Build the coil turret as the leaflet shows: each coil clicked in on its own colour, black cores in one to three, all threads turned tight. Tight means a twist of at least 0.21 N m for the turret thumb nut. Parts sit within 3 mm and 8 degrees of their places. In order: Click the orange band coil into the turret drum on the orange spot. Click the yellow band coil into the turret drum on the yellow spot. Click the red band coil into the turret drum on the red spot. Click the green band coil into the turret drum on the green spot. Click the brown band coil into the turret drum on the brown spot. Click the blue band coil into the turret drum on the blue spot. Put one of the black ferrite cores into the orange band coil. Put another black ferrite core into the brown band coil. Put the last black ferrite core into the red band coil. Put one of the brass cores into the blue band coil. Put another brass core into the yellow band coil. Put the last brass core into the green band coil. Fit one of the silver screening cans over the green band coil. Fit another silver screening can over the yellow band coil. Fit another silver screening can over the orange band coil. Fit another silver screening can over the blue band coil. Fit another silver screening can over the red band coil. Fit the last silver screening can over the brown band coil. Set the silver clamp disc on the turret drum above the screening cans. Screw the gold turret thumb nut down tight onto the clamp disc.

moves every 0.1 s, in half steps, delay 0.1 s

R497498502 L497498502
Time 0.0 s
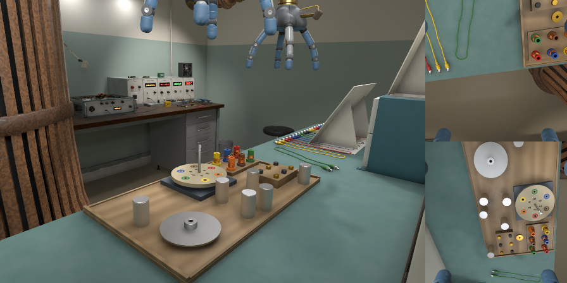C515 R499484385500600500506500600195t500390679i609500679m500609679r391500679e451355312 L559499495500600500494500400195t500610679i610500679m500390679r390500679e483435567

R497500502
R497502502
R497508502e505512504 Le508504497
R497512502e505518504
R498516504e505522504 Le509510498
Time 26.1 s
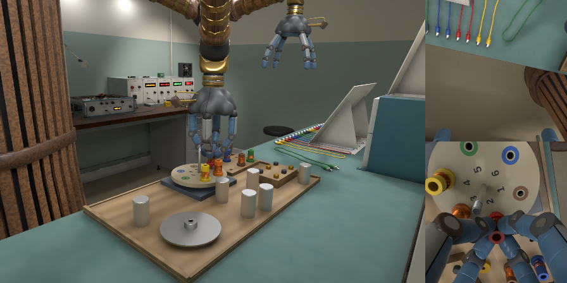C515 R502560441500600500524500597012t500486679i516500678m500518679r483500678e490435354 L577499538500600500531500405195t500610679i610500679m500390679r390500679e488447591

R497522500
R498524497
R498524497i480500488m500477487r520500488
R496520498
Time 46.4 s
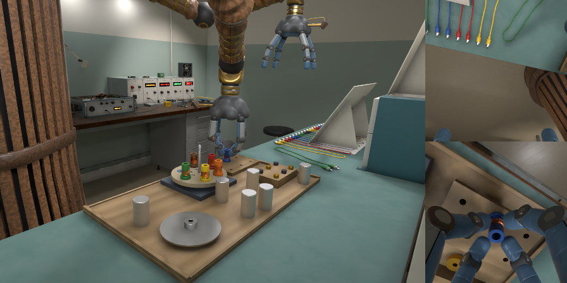C515 R515568474500600499581501559024t500478679i524500679m500522679r477500679e496453382 L577499538500600500531500405195t500610679i610500679m500390679r390500679e488447591

R499498498t500505500i496500500m500495500r505500500
Rt500505500i495500500m500495500r506500500
Rt500499500i495500500m500500499r506500500
R496490498t500499499i495500500m500500499r501500499e505490504
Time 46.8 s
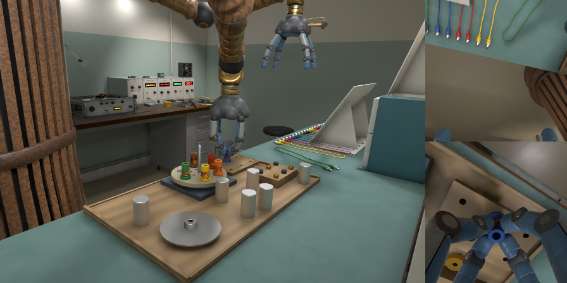C515 R515568474500600500581501559016t500483680i520500679m500518680r482500680e496453381 L577499538500600500531500405195t500610679i610500679m500390679r390500679e488447591

R496480498t500503498i499500499m500496498r504500498
R493468491t500510496i491500494m500487494r512500493
R484460480t500514494i484500490m500481491r518500490
R469452463m499482490r518500490
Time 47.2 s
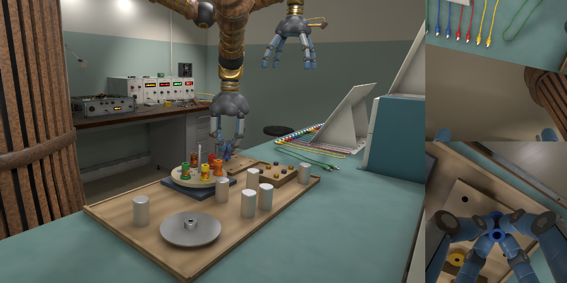C515 R515564473500600500581500559015t500483679i518500679m501518679r484500679e497450380 L577499539500600500531500405195t500610679i610500679m500390679r390500679e488447591

R455450449t500513493i484500491m499481490r518499490e491468443
R446452438m499481489e486466437
R443456433t500514492i482500489m499479487r520499488e481470434
R441462432t500515491i480500488m499477486r522499487e477472432
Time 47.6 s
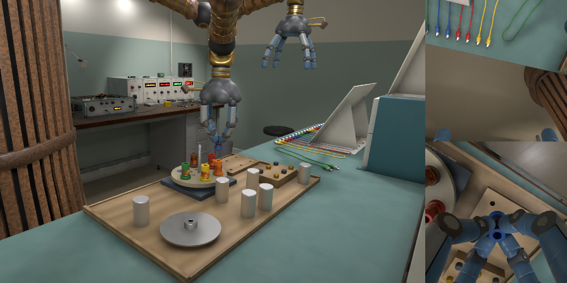C515 R506554463500600500581500559013t500485679i518500678m501517679r485501679e495443367 L577499538500600500531500405195t500610679i610500679m500390679r390500679e488447591

R440466430t500516491i479501488m499476486r522499486e473474433
R437472430e468478433
R438482427e465480436
R441498432e463490440
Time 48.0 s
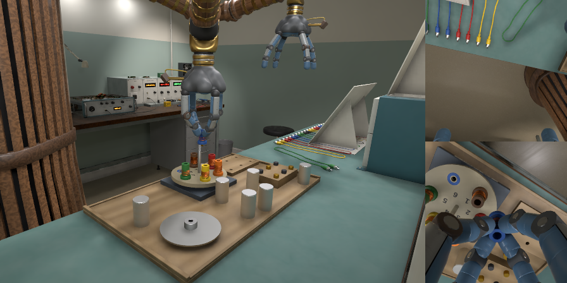C515 R493546448500600500581500559012t500485679i517500678m501517679r485501679e488437351 L577499538500600500531500405195t500610679i610500679m500390679r390500679e488447591

R449512441e466498450
R461532457t500514492i483501490m499479487r519499488
R475544471t500512494i486501493m499482490r516499491
R486538485
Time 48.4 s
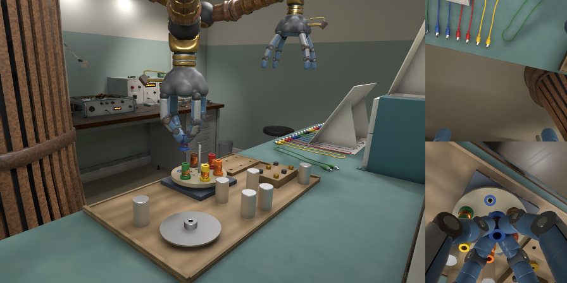C515 R483549436500600500581500559012t500485679i517500678m501517679r485501679e481437340 L577499538500600500531500405195t500610679i610500679m500390679r390500679e488447591

R494526495t500513493i485501492m499481489r517499490
R497512500t500512493i486501492m499482490r516499491
hold
hold
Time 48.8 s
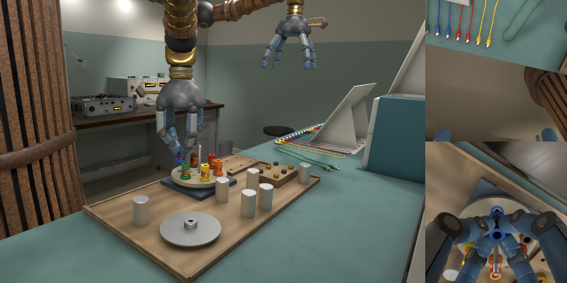C515 R481555434500600500581501559013t500484679i518500679m501517679r485501679e479441339 L577499538500600500531500405195t500610679i610500679m500390679r390500679e488447591

hold
R499508498
R499520498
R499526498
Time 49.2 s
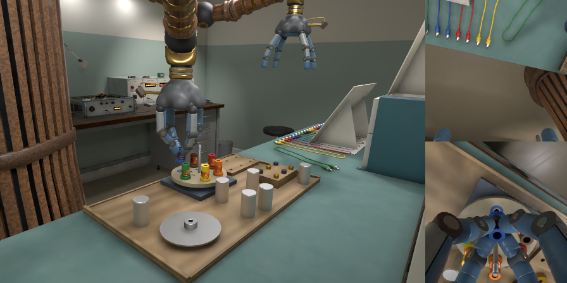C515 R481556434500600500581501559013t500484679i518500679m501517679r485501679e479442340 L577499538500600500531500405195t500610679i610500679m500390679r390500679e488447591

R497526500e501512504
R496524498e503508508
R499522498e501512507
R499520498t501513493i487502493m499481489e498514504
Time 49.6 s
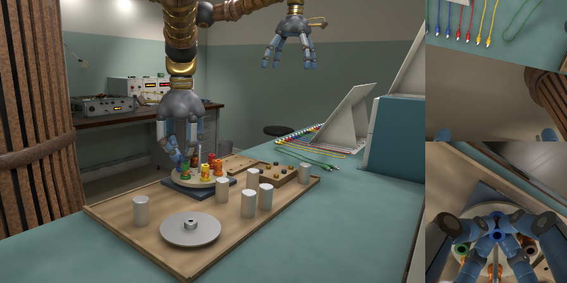C515 R481562434500600500581501559013t500484679i518500679m501517679r485501679e479445341 L577499538500600500531500405195t500610679i610500679m500390679r390500679e488447591

R496524498t501514492i485502492m499479488r518499490e498516504
R496524498i481500489m499478487r521499487
R499520498t500516491i479500488m499477486r523500486
R499510498500500500500
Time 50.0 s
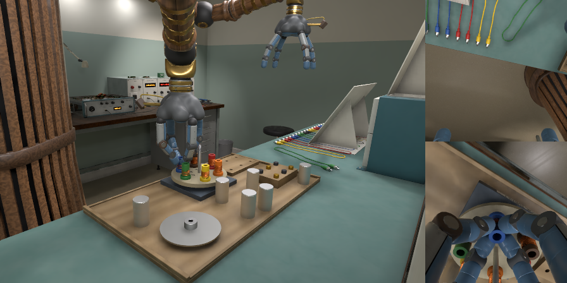C515 R481563434500600500581500559012t500485679i517500678m501516679r485500679e479446341 L576499538500600500531500405195t500610679i610500679m500390679r390500679e488447591

R497500500
R497498500
hold
hold
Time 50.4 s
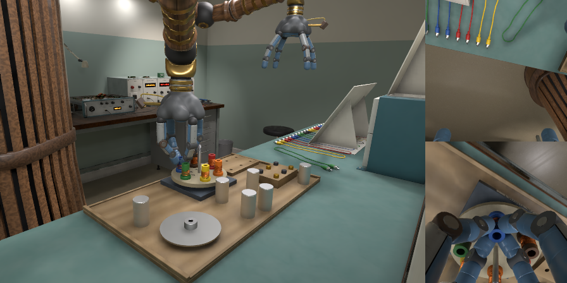C515 R481562434500600499581500559012t500484679i517500678m501516679r485500679e479446341 L577499538500600500531500405195t500610679i610500679m500390679r390500679e488447591

hold
Rt500513493i484500491m499482490r517500490
R497498500t500504498i494500497m500494497r506500497
R497494500t500499500i501500500m500501500r499500500
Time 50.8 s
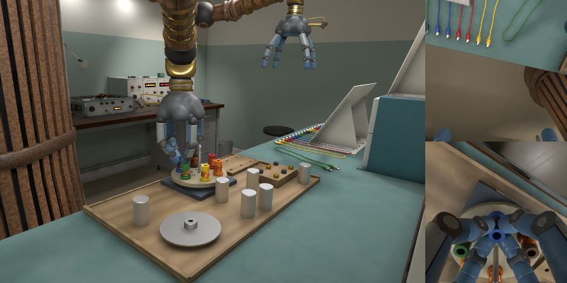C515 R481562434500600499581500559013t500484679i517500678m501516679r485500679e479446341 L577499538500600500531500405195t500610679i610500679m500390679r390500679e488447591

R497486500t500499500i501500500r499500500
R499472498t500498499i502500499m500501499r499500499
R502456499t500498499i502500499m500502499r499500499
R508436501t500494500i506500500m500505500r494500500e511452494
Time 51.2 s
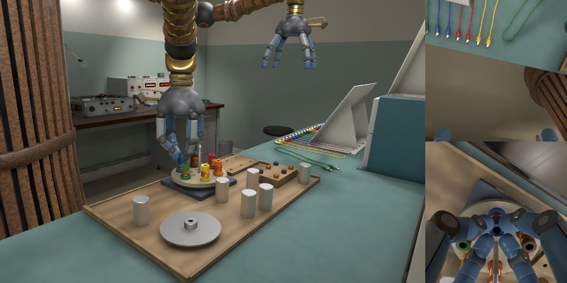C515 R481558434500600500581500559016t500482679i519500678m501518679r483500679e479444340 L577499538500600500531500405195t500610679i610500679m500390679r390500679e488447591

R520422502t500489500i511500501m500511500r488500500e515438496
R539432505t500490500r488500500
R551456506i506500501m499508500
R544482504
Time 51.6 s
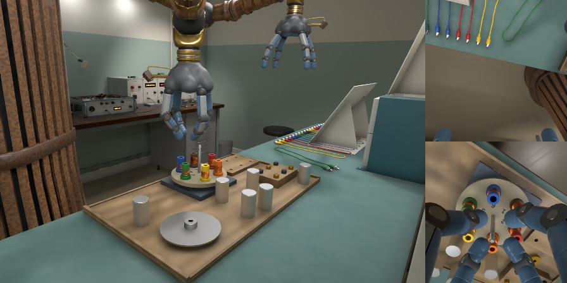C515 R488544435500600500581500559036t500471679i529500679m501527678r473500679e481433339 L577499538500600500531500405195t500610679i610500679m500390679r390500679e488447591

R530500502
R513504500
hold
hold
